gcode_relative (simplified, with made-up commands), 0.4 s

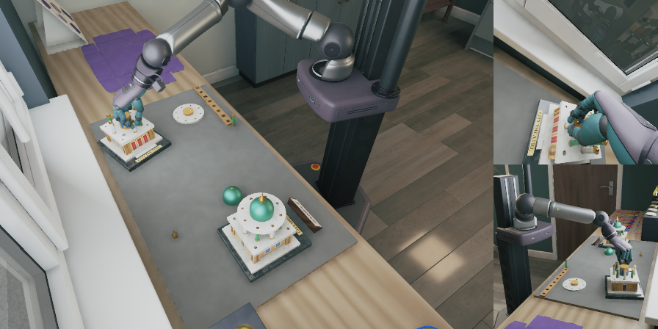R 730 21 129, 4 -3 -100, 98 17 3, 3, tips 15 36 124, 24 52 125, 6 56 125, -10 42 59, -21 40 53. Base. Camera 603 901 798, -18 -66 -73, -96 27 -1

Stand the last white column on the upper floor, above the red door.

G91 G1 X0.1 Y0.6 Z8.6 A0.0 B0.0 C0.3 S25.2
M100 (thumb) -0.1 -9.3 0.1
M100 (index) 0.0 14.0 0.3
M100 (middle) 0.0 11.0 0.1
M100 (ring) 0.2 -1.2 4.3
M100 (little) -0.6 0.0 2.2
